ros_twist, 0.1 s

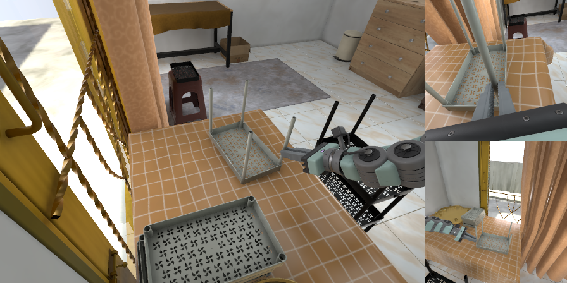R 305 -215 95, 27 -82 -51, -95 -32 0, 11. Base. Camera 706 191 614, -24 -70 -68, -95 32 1

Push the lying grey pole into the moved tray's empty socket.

twist: {linear: {x: -0.002, y: 0.001, z: -0.010}, angular: {x: 0.00, y: 0.00, z: 0.00}}
gripper: {position: 0.000}
cmd_vel: {linear: {x: 0.000, y: 0.000}, angular: {z: 0.00}}
